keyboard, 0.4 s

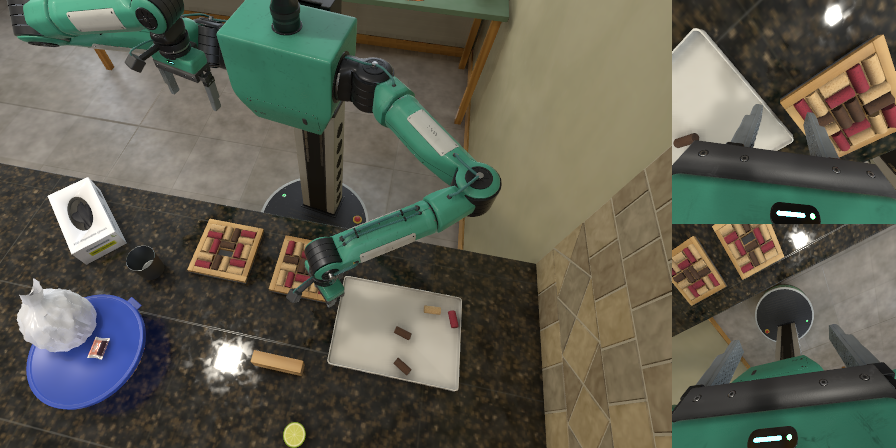R -325 614 693, 0 100 0, -89 0 45, 110. L -26 950 336, -2 100 -2, -54 1 84, 53. Base. Camera 1049, 0 87 50, 100 0 0

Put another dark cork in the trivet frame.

L> d88 f3 s34 q14
